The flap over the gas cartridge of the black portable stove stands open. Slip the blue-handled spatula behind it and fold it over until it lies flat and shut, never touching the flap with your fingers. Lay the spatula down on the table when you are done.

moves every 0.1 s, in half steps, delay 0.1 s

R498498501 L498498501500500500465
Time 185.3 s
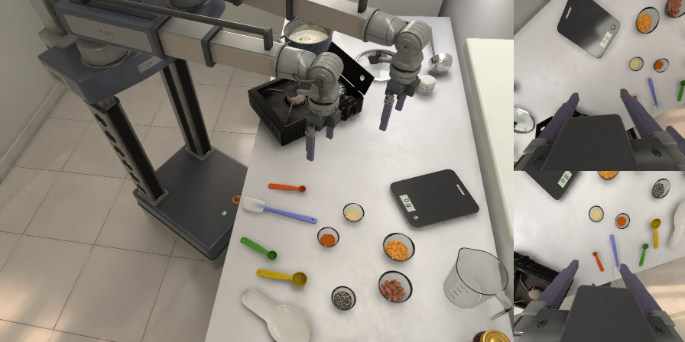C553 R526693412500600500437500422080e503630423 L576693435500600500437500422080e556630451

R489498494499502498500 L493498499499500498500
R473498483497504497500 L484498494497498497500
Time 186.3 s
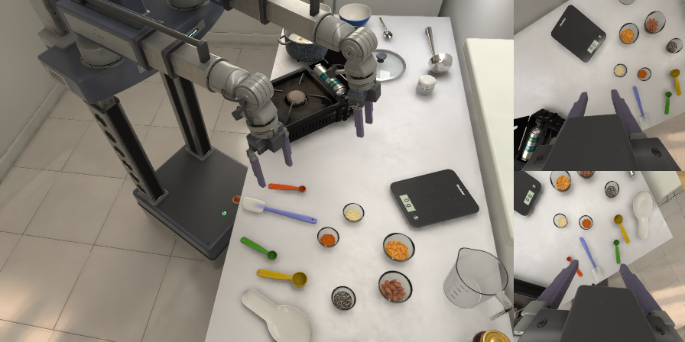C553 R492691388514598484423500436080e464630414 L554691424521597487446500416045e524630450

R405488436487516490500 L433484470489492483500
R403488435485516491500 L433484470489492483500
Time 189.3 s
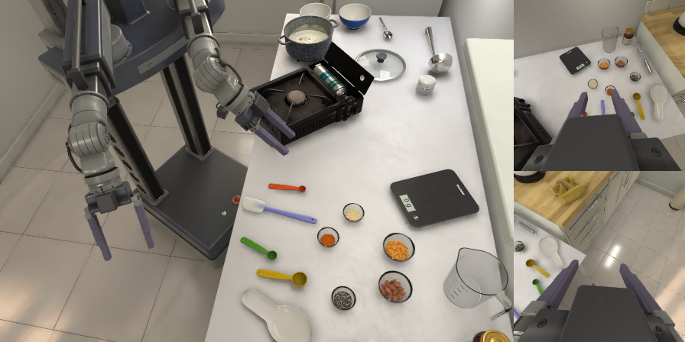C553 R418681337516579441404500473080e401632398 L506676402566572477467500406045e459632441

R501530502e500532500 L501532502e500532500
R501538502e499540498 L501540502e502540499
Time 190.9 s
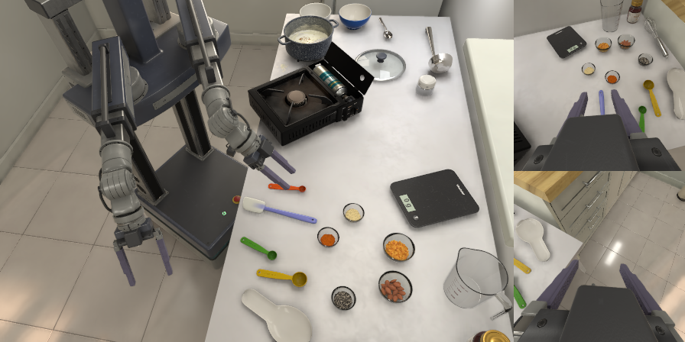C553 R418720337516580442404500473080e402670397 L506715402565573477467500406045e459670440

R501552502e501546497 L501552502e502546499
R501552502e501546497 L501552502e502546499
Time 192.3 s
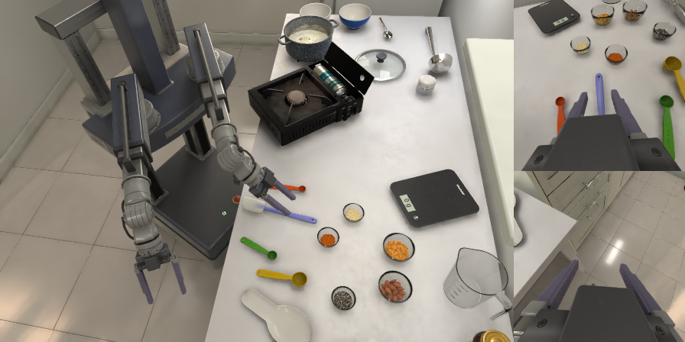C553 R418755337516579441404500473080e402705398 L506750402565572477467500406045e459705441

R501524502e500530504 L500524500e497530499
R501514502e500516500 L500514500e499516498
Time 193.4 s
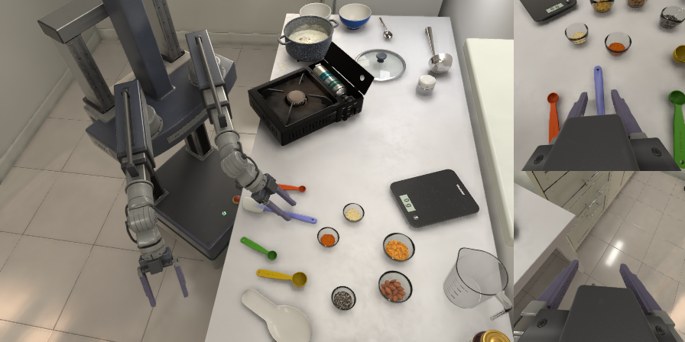C553 R418758337516579440404500473080e401709398 L507758402559578479467500406045e463709439

L503516501505502513500
hold
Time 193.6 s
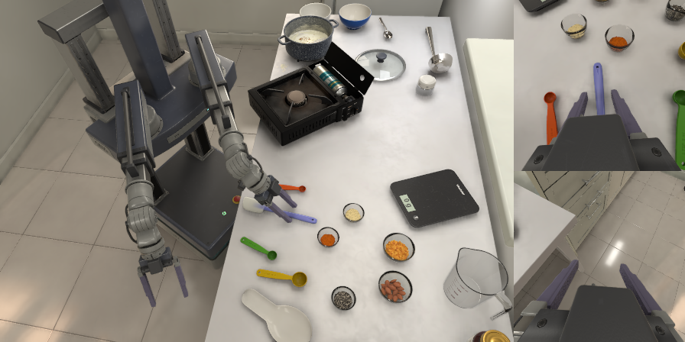C553 R418758337516579440404500473080e401709398 L507760402556581480467500406044e465709438

L501502502
hold
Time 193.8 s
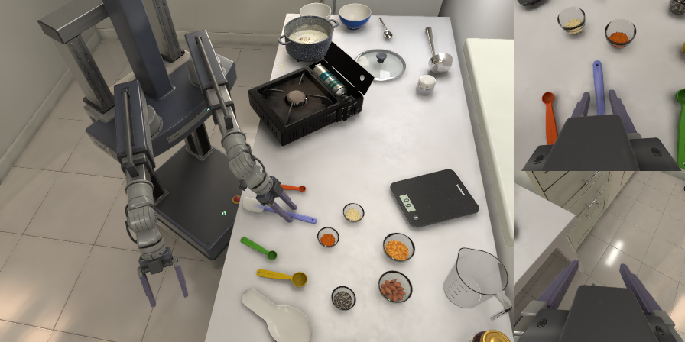C553 R418758337516579440404500473080e401709398 L507760402554582481466500406036e466709438

L500498500500500500464
hold
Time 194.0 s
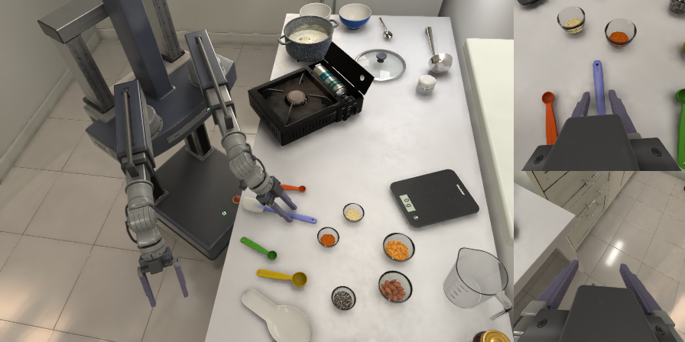C553 R418758337516579440404500473080e401709398 L507760402554582481466500406032e466709438

hold
hold
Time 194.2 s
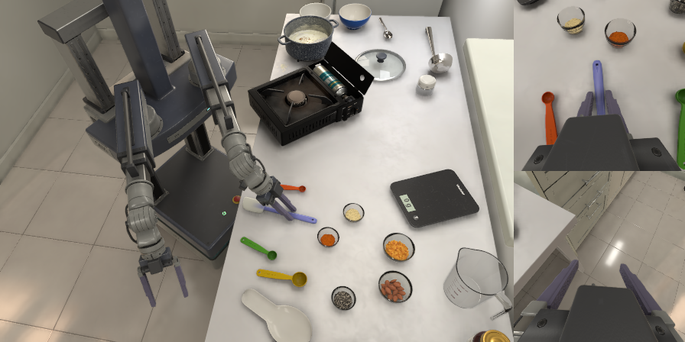C553 R418758337516579440404500473080e401709398 L507760402554582481466500406018e466709438

hold
hold
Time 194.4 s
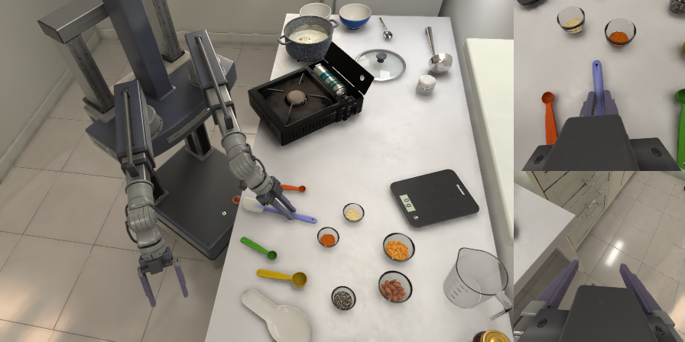C553 R418758337516579440404500473080e401709398 L507760402554582481466500406017e466709438

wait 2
R501494502 L501496502
R501484502e500486500 L501486502e501486502
R501470502e500472500 L501470502e501472502
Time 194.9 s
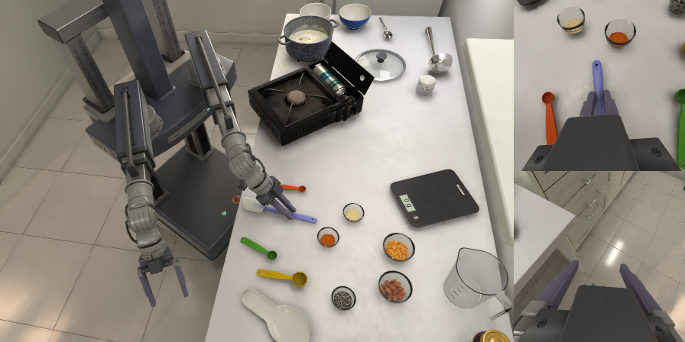C553 R418757337516579440404500473080e401708398 L507759402554582481466500406017e466708438

R501454502e501460502 L501454502e498460501
R500442500e498454505 L501444502e494454502
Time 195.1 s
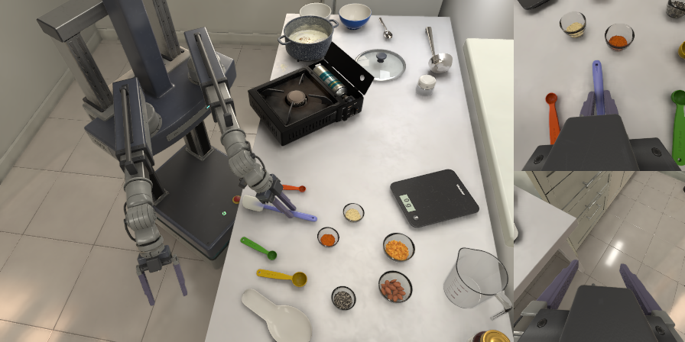C553 R418752337516578440404500473080e401704398 L507754402555582481466501406017e466704438

R500440500e498454505 L501442502e494454502
R501444502e499454503 L500444500e496454502
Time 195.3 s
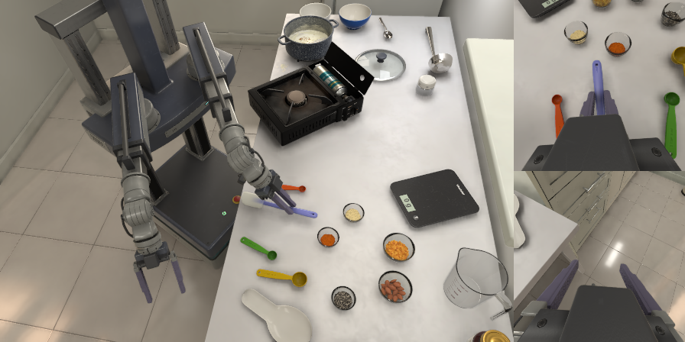C553 R418746337517578439404500473080e401699399 L507748402555581480466501406017e465699438

R501446502e501456502 L500446500e498456501
R501444502e499456503 L501444502e498456501
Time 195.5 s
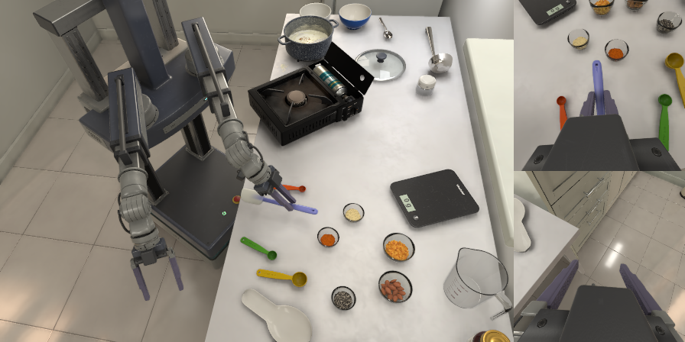C553 R418743337517578439404500473080e401694399 L507744402555581480466501406017e465694438

R500446500e500456500 L501446502e499456503
R500444500e500454500 L501446502e500454500
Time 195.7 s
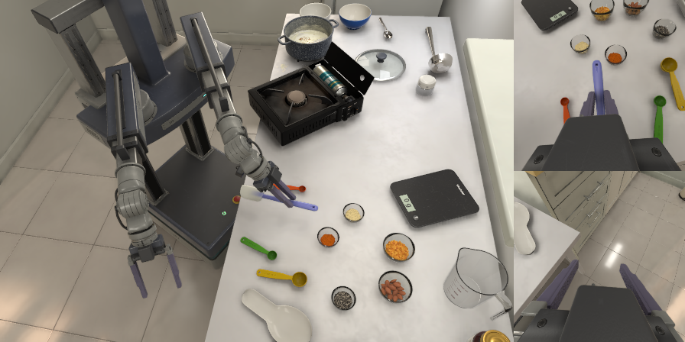C553 R418737337517578439404500473080e401689399 L507739402556581480466500406017e465689438

R503448501e500454500 L501448502e502454499
R501454502e502454495 L501456502e506454498
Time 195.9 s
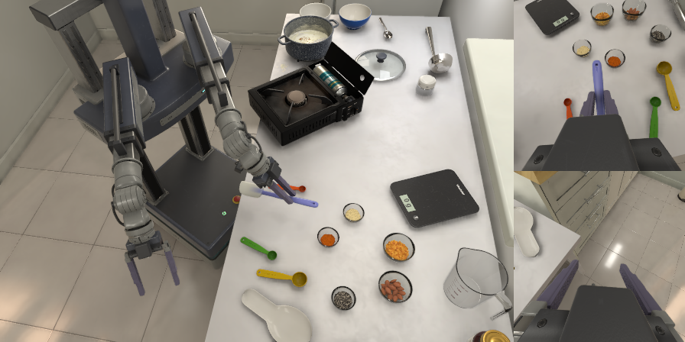C553 R418733337517578439404500473080e401684399 L507735402555581480466501406017e465684438

R501468502e501466493 L501468502e506466498
hold
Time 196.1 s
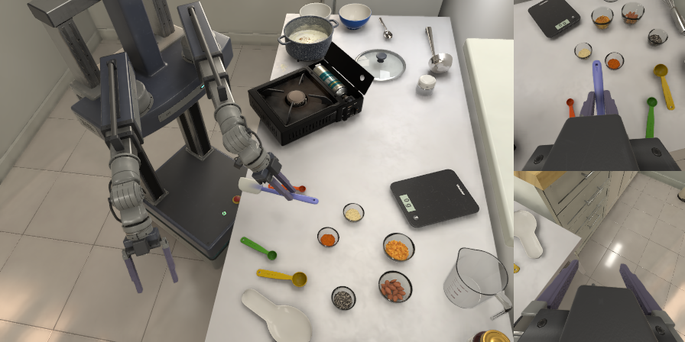C553 R418729337516579440404500473080e401679398 L507731402554582481466500406017e466679438

hold
hold
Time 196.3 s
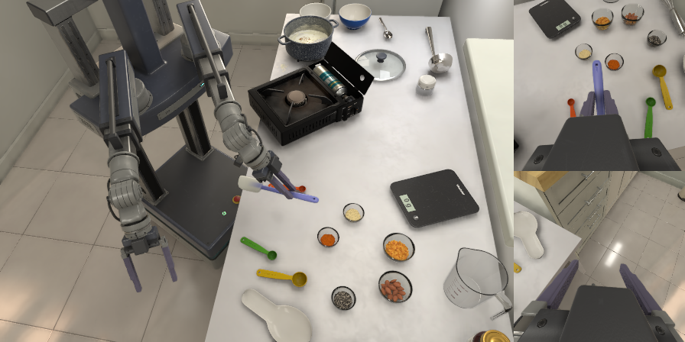C553 R418729337516579441404500473080e401679398 L507731402554582481466500406017e466679438

hold
L516498513500502500500
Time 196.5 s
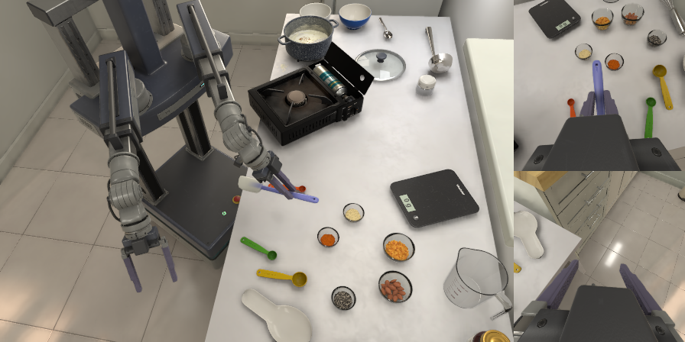C553 R418729337516579441404500473080e401679398 L507731402554582481466500406017e466679438

L537500526503506501500
L562500543504512500500
